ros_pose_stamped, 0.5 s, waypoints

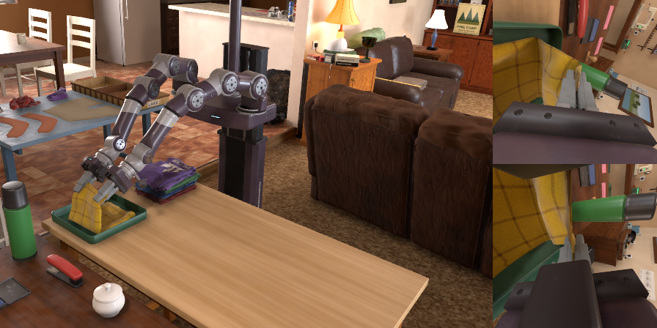R 755 -62 918, 84 8 -53, 53 -1 85, 7. L 763 58 926, 84 -10 -53, 53 -1 85, 7. Base. Camera 1645 1269 1711, -75 -52 -40, -58 81 5
right_pose: {position: {x: 0.7547, y: -0.0624, z: 0.9180}, orientation: {x: 0.608, y: 0.629, z: 0.368, w: 0.316}}
right_gripper: {position: 0.0066}
left_pose: {position: {x: 0.7627, y: 0.0576, z: 0.9259}, orientation: {x: 0.638, y: 0.597, z: 0.315, w: 0.370}}
left_gripper: {position: 0.0068}
base: {forward: 0.0000, left: 0.0000, turn_left: 0.000}

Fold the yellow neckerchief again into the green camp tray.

right_pose: {position: {x: 0.7404, y: -0.0621, z: 0.9049}, orientation: {x: 0.613, y: 0.634, z: 0.358, w: 0.306}}
right_gripper: {position: 0.0042}
left_pose: {position: {x: 0.7487, y: 0.0573, z: 0.9121}, orientation: {x: 0.642, y: 0.602, z: 0.306, w: 0.362}}
left_gripper: {position: 0.0067}
base: {forward: 0.0000, left: -0.0001, turn_left: 0.000}
